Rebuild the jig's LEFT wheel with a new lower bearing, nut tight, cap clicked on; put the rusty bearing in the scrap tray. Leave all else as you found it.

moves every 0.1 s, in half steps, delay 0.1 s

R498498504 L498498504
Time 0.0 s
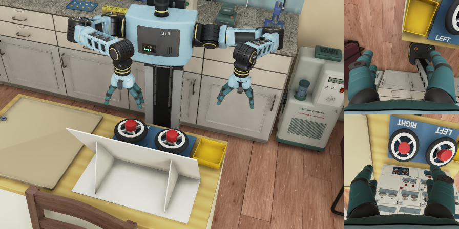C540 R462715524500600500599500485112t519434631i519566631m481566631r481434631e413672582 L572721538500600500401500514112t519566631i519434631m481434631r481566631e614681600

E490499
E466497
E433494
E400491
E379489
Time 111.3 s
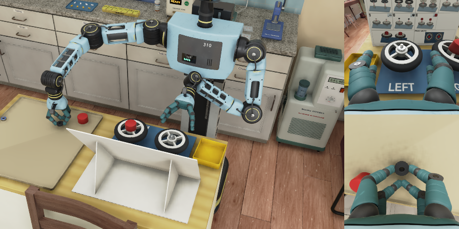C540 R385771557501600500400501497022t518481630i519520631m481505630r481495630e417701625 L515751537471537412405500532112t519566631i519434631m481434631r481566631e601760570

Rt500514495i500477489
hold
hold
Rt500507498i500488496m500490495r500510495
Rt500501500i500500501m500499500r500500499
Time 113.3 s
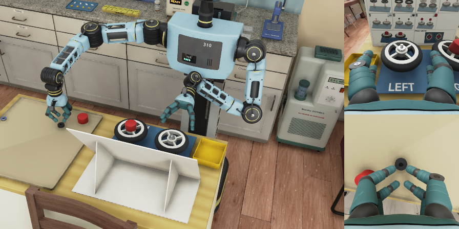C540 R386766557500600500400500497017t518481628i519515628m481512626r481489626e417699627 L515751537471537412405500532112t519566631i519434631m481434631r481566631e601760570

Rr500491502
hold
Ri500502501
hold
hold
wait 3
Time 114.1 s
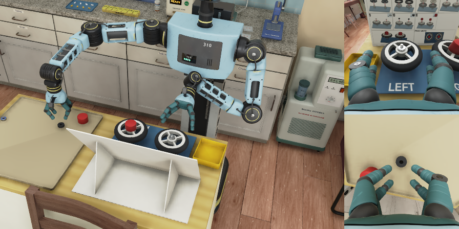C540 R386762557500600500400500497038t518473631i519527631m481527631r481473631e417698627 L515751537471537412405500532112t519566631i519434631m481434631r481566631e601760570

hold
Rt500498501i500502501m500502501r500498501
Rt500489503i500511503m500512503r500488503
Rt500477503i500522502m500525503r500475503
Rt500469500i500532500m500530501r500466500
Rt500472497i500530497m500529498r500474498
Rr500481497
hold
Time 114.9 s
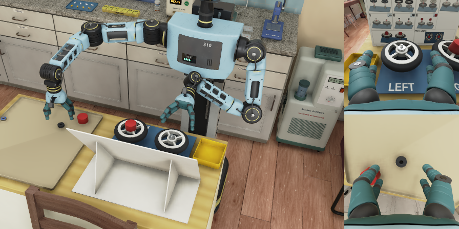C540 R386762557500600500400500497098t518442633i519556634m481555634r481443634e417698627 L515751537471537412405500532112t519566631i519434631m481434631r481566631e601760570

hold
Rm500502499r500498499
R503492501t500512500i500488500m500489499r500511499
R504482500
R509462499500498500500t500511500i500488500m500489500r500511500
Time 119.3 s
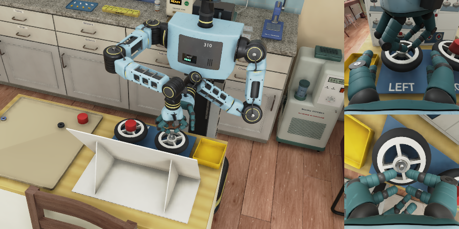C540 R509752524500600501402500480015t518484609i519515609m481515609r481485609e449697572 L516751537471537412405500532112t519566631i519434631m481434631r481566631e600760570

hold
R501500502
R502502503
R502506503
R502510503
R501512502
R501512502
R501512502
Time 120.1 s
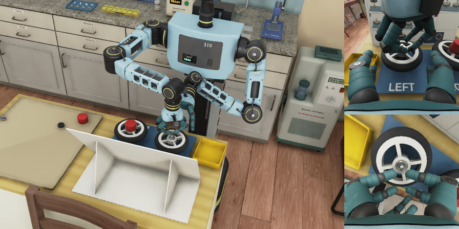C540 R509754525500600501402500480015t518484609i519515609m481515609r481485609e449698572 L516751537471537412405500532112t519566631i519434631m481434631r481566631e600760570

R501512502
R501514502
R501514502
R501514502
R501514502
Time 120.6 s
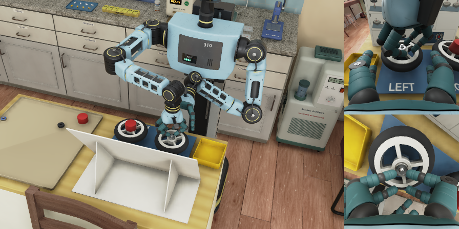C540 R509756525500600501402500480015t518484609i519515609m481515609r481485609e449699572 L516751537471537412405500532112t519566631i519434631m481434631r481566631e600760570

R501514502
R499512503
R499510503
R501498502
hold
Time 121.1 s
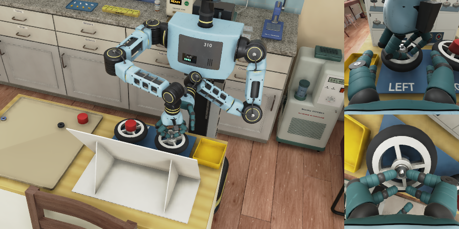C540 R509758525500600500402500480014t518484609i519515608m481515609r481485609e449700572 L516751537471537412405500532112t519566631i519434631m481434631r481566631e600760570

hold
hold
Rt500501500i500501501
hold
hold
Ri500499501m500499500r500501500
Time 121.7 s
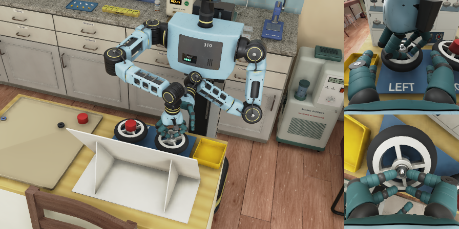C540 R509758524500600500402500480015t518485609i519516609m481515609r481485609e449700572 L516751537471537412405500532112t519566631i519434631m481434631r481566631e600760570

R499500503i500495501m500495500r500505500
Ri500495500
Ri500495500m500495500r500505500
Ri500494500m500495500r500505500
Ri500500499m500495500r500505500
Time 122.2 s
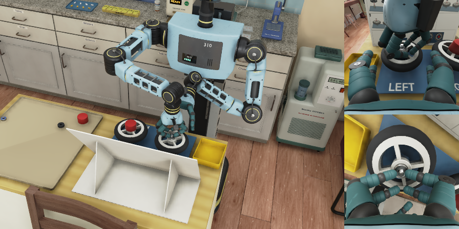C540 R508758524500600500402500480012t518485609i519513610m481510609r481489609e449700572 L516751537471537412405500532112t519566631i519434631m481434631r481566631e600760570

Rm500495500r500505500
Rt500502499i500497498m500499499r500501499
Rt500503498i500495497m500498497r500502497
Rt500502499
Rt500503499i500494498m500498498
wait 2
R501496502
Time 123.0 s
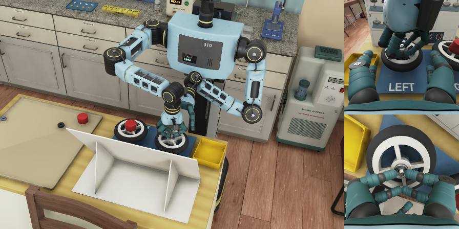C540 R509758525500600500402500480012t518485609i519513610m481506608r481493608e449700572 L516751537471537412405500532112t519566631i519434631m481434631r481566631e600760570

R501490502
R501480502
R501474502
R502474503
R501476502
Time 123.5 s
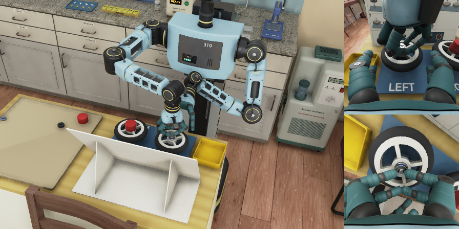C540 R509755524500600500402500480012t519485610i519513610m481506608r481493608e449699572 L516751537471537412405500532112t519566631i519434631m481434631r481566631e600760570

hold
R501490502
hold
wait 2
R493496504498504501500
R482490509498508501500
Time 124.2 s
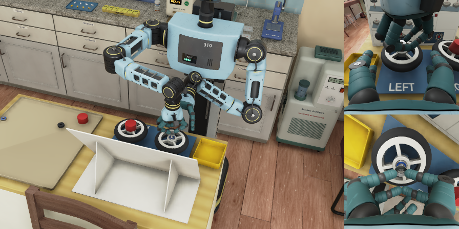C540 R509753525500600501402500480012t519485610i519513611m481506608r481493608e449698572 L516751537471537412405500532112t519566631i519434631m481434631r481566631e600760570

R461482517498520501500
R440476526500530500500
R421474533500540500500
R407474540500546500500
R399478542500550500500
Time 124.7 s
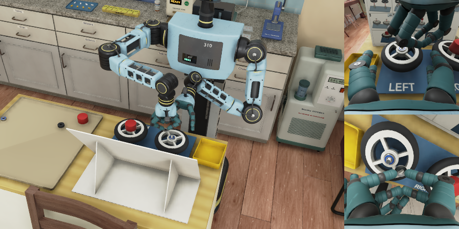C540 R501750528500600500400500494012t519485610i519513611m481506608r481493608e442696577 L516751537471537412405500532112t519566631i519434631m481434631r481566631e601760570

R395484543500552500500
R393490544503552501500
R393496544503552501500
R393498544503552501500
R394498545501552502500
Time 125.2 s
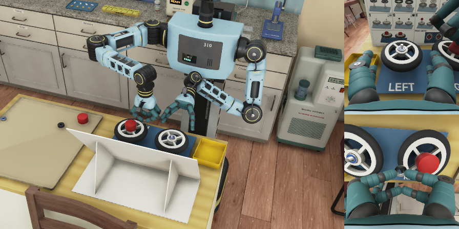C540 R480747536500600500404500528012t519485610i519513611m481506608r481493608e428696592 L516751537471537412405500532112t519566631i519434631m481434631r481566631e601760570

R394498545501552502500
R394498545501552502500
R393498544501552502500
R393498544501552502500
R393498544501552502500
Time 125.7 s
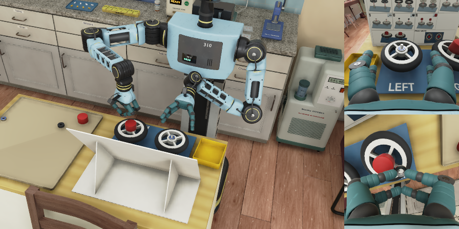C540 R458747544500600500420500560012t519485610i519513611m481506608r481493608e419696610 L515751537471537412405500532112t519566631i519434631m481434631r481566631e601760570

R393498544501552502500
R393498544501552502500
R393498544501552502500
R394500545499552503500
R394500545499552503500
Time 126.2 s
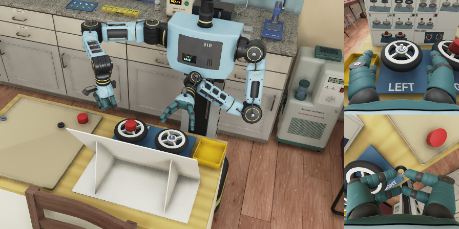C540 R436746553500600500447500585012t519485610i519513611m481506608r481493608e416696626 L515751537471537412405500532112t519566631i519434631m481434631r481566631e601760570

R394500545498552501500
R393504544500552500500
R395514543500550500500
R395526543501550502500
R399548542501550502500
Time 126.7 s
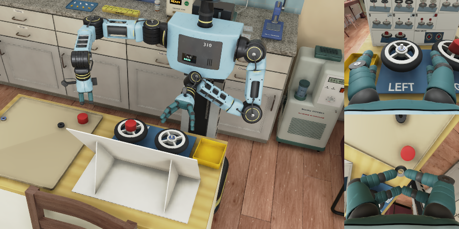C540 R415747561501600500480500598012t519485610i519513611m481506608r481493608e417696638 L515751537471537412405500532112t519566631i519434631m481434631r481566631e601760570

R405570541501548502500
R420596534499540503500
R439614527499530503500
R461614517499518503500
R480602510
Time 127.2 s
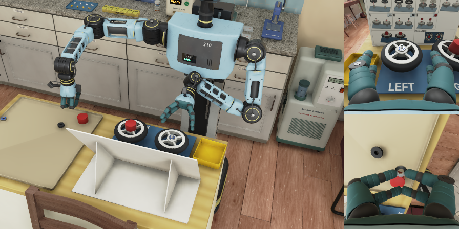C540 R396762568501600500510500599012t519485610i519513611m481506608r481493608e417697641 L515751537471537412405500532112t519566631i519434631m481434631r481566631e601760570

R496578505
R502552503i500494495
R504528502
R503512501
hold
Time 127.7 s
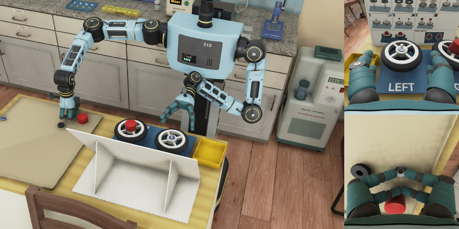C540 R394777569500600500514500599012t519485610i519513610m481506608r481493608e417699639 L515751537471537412405500532112t519566631i519434631m481434631r481566631e601760570

hold
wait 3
R504498500
hold
hold
hold
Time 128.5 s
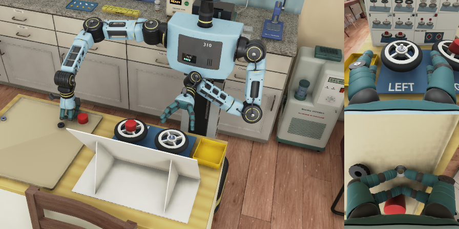C540 R394778569500600500514500599012t519485610i519513610m481506608r481493608e417700639 L515751537471537412405500532112t519566631i519434631m481434631r481566631e601760570

hold
Rt500501499i500497499m500499500r500501500
Rt500501500i500500501m500499500r500500501
Rt500498500i500502500m500502500r500498500
Rt500495500i500505500m500504500r500496500
Rt500490500i500510499m500514500r500486500
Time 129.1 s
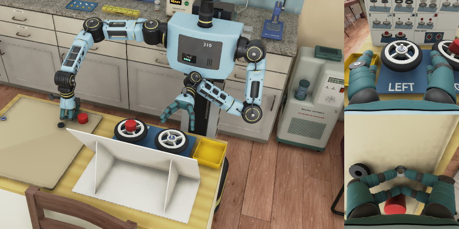C540 R394778569500600500514500599013t519484610i519513610m481507608r481492608e417700639 L515751537471537412405500532112t519566631i519434631m481434631r481566631e601760570

Rt500495499
Rm500511500
Rr500495500
R503490501
R503480501
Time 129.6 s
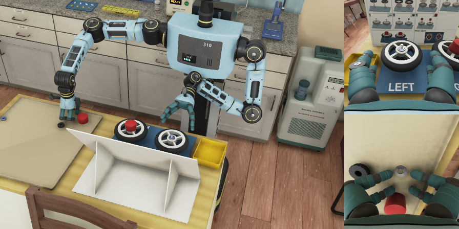C540 R394778569500600500514500599029t518478609i519522609m481521609r481479609e417700639 L515751537471537412405500532112t519566631i519434631m481434631r481566631e601760570

R503460501m500501501
R503440501i500499500
R503426501
R502424503
R501436502
